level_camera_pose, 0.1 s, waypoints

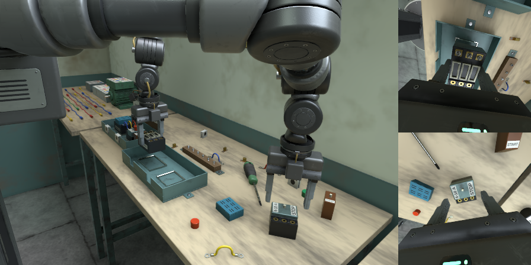R 212 366 519, 0 100 0, 96 0 -28, 74. L -156 356 838, 1 100 0, 81 0 58, 59. Camera 1272, 1 36 93, 100 -2 0
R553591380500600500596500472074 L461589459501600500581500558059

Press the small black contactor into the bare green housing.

R553591380500600500596500473074 L461591459500600500581500559049
